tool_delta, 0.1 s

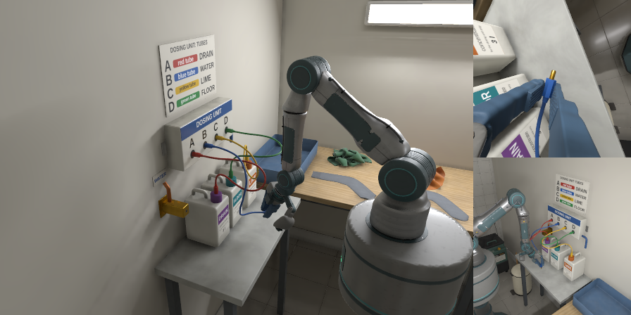R 114 817 1180, -30 88 36, 29 44 -85, 15. Base. Camera 1712, -1 43 90, 100 1 0

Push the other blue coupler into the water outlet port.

R465498493505497519485
